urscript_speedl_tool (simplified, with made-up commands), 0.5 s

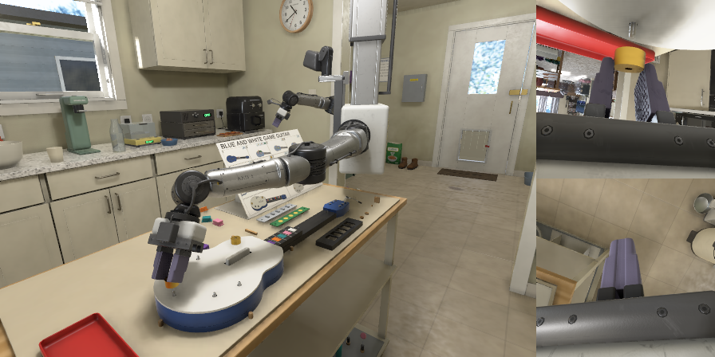R 41 165 1776, -51 85 12, 16 -4 99, 0. L -203 327 497, -18 81 -56, 95 0 -31, 24. Base. Camera 436, -1 27 96, 100 3 0

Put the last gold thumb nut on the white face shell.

right: speedl(in_tool([0.000, 0.000, 0.000, 0.00, 0.00, 0.00]), a=5)
right: rq_move(255)
left: speedl(in_tool([0.012, 0.001, 0.012, 0.00, 0.00, 0.00]), a=5)
left: rq_move(253)
set_base([0.000, 0.000, 0.000])
